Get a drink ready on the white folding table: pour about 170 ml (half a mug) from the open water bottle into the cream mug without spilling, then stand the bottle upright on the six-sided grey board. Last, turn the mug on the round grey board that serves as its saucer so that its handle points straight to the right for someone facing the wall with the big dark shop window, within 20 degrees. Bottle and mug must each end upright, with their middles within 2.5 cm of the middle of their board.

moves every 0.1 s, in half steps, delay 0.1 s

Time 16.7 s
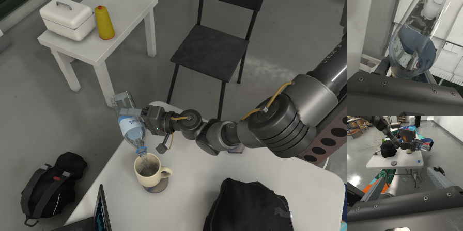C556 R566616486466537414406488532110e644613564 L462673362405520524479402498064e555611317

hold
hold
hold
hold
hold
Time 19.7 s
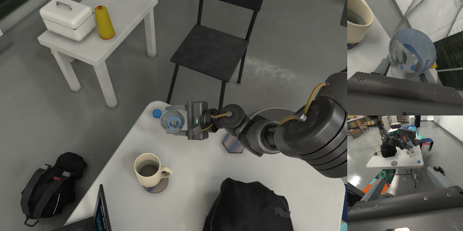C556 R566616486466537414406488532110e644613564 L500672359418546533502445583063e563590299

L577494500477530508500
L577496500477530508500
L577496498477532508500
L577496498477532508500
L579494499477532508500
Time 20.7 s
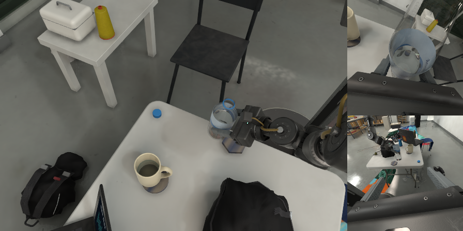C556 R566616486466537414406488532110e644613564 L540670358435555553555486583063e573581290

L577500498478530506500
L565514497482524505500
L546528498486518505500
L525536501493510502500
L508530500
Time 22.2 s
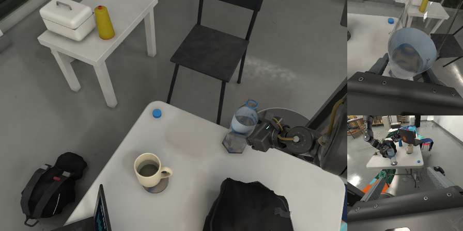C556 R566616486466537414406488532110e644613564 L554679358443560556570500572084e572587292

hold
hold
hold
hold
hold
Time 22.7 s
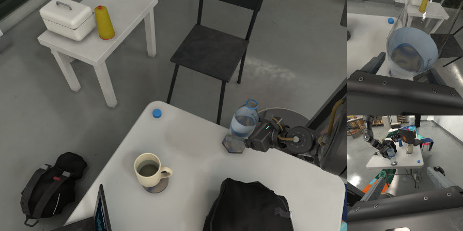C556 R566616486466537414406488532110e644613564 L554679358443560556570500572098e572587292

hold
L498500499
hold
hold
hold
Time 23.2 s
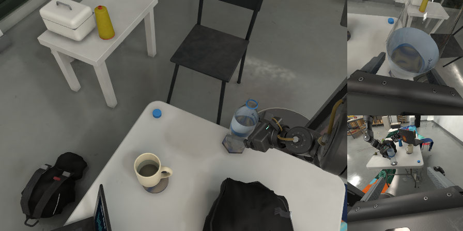C556 R566616486466537414406488532110e644613564 L553679358443560556570500572098e572587292

L509490490500500500505
L520476481500500500511
L531456469
L537440464
L537428464
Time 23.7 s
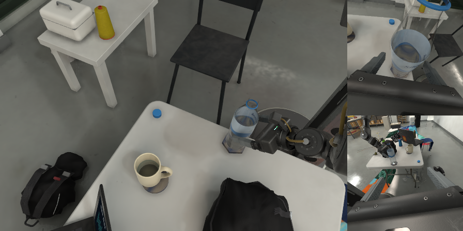C556 R566616486466537414406488532110e644613564 L559671352443560556570500572098e575579289

L531424471
L522438479
L514458485
L508480494
hold
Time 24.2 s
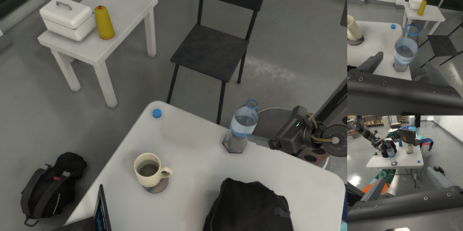C556 R566616486466537414406488532110e644613564 L564658347443560556570500572109e580565286

L500500500
hold
hold
L494496484499502498500
L489494466497502497500
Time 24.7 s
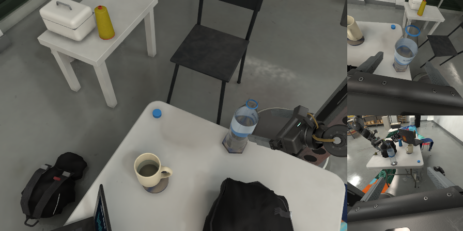C556 R566616486466537414406488532110e644613564 L564658346443560556570500571109e580564286

L479490440495504496500
L471488424495504496500
L458488410493504494500
L448490409493506494500
L434494416491506494500
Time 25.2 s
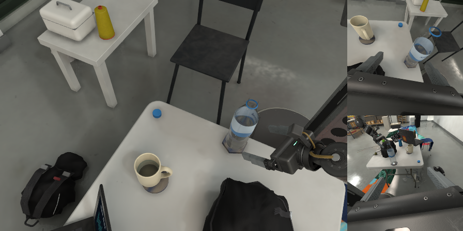C556 R566616486466537414406488532110e644613564 L555655327448565555573500568109e584548286

L425498426491506494500
L413504439493504494500
L407510452493504494500
L401514467493504494500
L396518478493504496500
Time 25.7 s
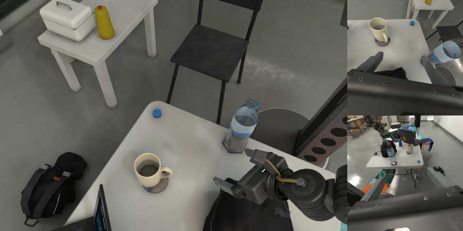C556 R566616486466537414406488532110e644613564 L536656313454570554576500565109e584546286

L397520491495502496500
L397522499495502496500
L396524501495502496500
L396524501495502496500
L401522500495502496500
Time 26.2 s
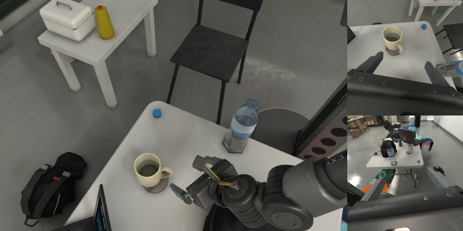C556 R566616486466537414406488532110e644613564 L506663312458575552578500563109e576560288

L411520501495502496500
L434516501496502499500
L456510501498502499500
L477504500
hold
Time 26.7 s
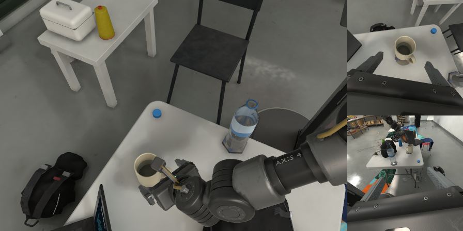C556 R566616486466537414406488532110e644613564 L491666312461576551579499561109e570573291

hold
hold
L494512509
L484526521
L475544532
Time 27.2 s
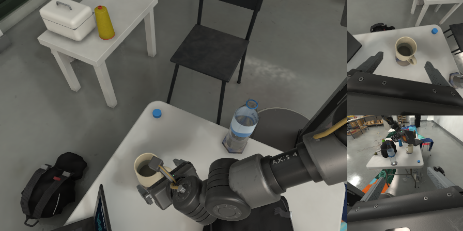C556 R566616486466537414406488532110e644613564 L489669314460576551579500561109e569576292

L471554540
L467560545
L468560543498500499496
L471556538
L475548532500500500491
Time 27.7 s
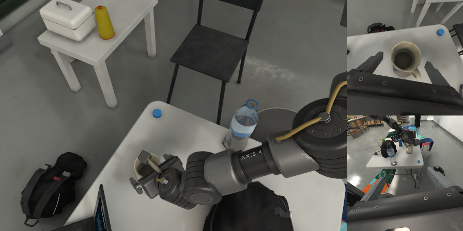C556 R566616486466537414406488532110e644613564 L482682323461577551579500561109e563589298

L481538526
L485528519
L494516509
hold
L500500500
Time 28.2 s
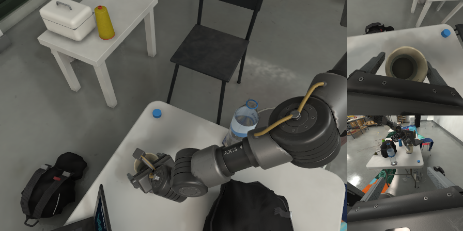C556 R566616486466537414406488532110e644613564 L478689328461576551579500561100e558598306

L500498500500500500471
hold
hold
hold
hold
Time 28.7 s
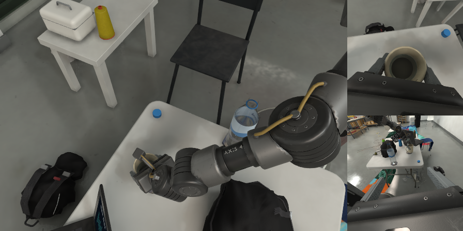C556 R566616486466537414406488532110e644613564 L478689328461576551579500561079e558598306

hold
hold
hold
L501492498500494500500
L501484498500490500500
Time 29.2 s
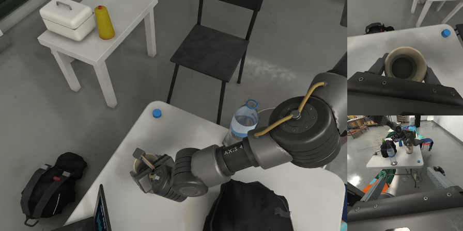C556 R566616486466537414406488532110e644613564 L478689328460577551578500562079e558597305

L499484496500480500500
L500488492500470500500
L504490493500464500500
L503492490499462502500
L502494492499462502500
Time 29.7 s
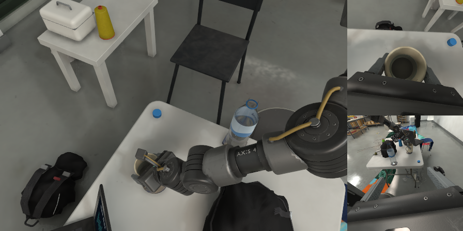C556 R566616486466537414406488532110e644613564 L478687326449577538560500580079e564593299

L503496490500462500500
L502496492500462500500
L505496491500460500500
L505494491500460500500
L505496491500462500500
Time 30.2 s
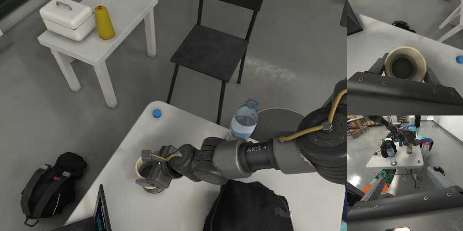C556 R566616486466537414406488532110e644613564 L479687323438577518529500596079e567591297

L505498491502462501500
L505498491502462501500
L505496491500462500500
L505496491500462500500
L505496491500462500500
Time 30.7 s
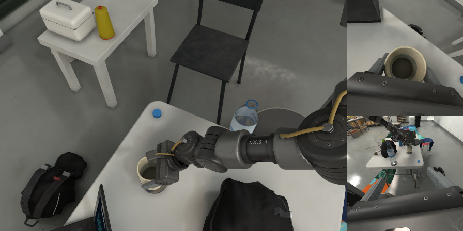C556 R566616486466537414406488532110e644613564 L479687321436576497495500600079e567593297

L506496491500462500500
L506498493500464500500
L506500493500470500500
L503506497500482500500
L502512499500492500500
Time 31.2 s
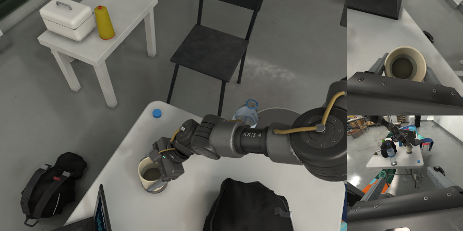C556 R566616486466537414406488532110e644613564 L480687319439576480469500595079e565596299

L502510499
L502502499
hold
hold
L502502501501500498521
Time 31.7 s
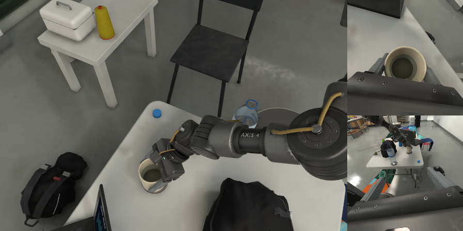C556 R566616486466537414406488532110e644613564 L480689319439576479467500594079e565598300

hold
hold
hold
hold
hold
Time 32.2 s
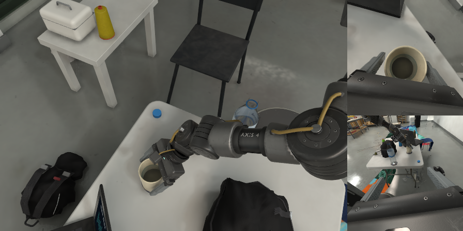C556 R566616486466537414406488532110e644613564 L481690319440577479467500594100e565598300

hold
hold
L509486505500500500505
L523468508500500500510
L538444512
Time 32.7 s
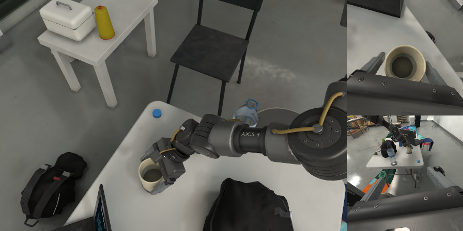C556 R566616486466537414406488532110e644613564 L483687320440577479467500594110e566595299

L549428518
L551416518
L547418517
L536434512
L525454509
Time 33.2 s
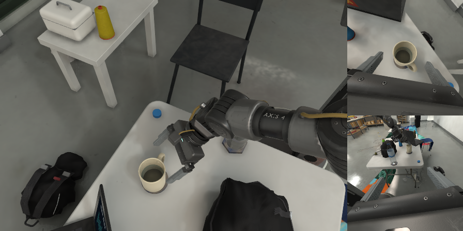C556 R566616486466537414406488532110e644613564 L494668324439577479467500594110e568579293

L511476505
hold
hold
hold
hold
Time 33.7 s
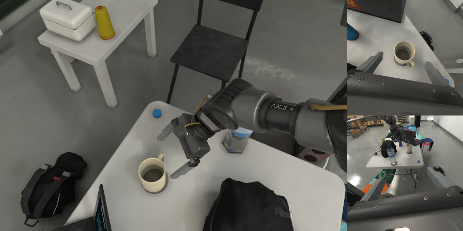C556 R566616486466537414406488532110e644613564 L496665324440577479467500594110e568576292

hold
hold
hold
hold
hold
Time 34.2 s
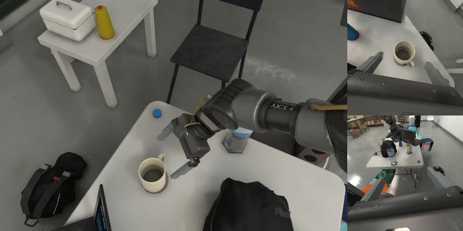C556 R566616486466537414406488532110e644613564 L496665324440577479467500594110e568576292

hold
hold
hold
hold
hold
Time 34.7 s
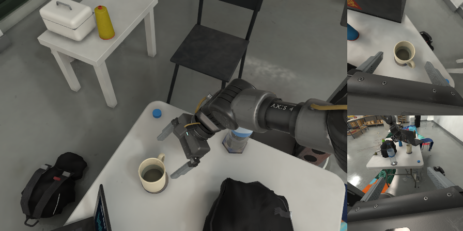C556 R566616486466537414406488532110e644613564 L496665324440577479467500594110e568576292

hold
hold
hold
hold
hold
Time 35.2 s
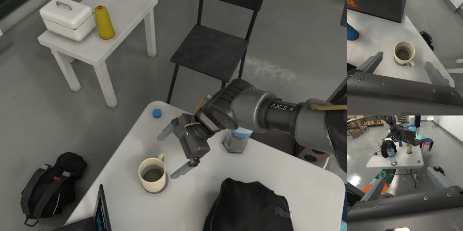C556 R566616486466537414406488532110e644613564 L496665324440577479467500594110e568576292

done
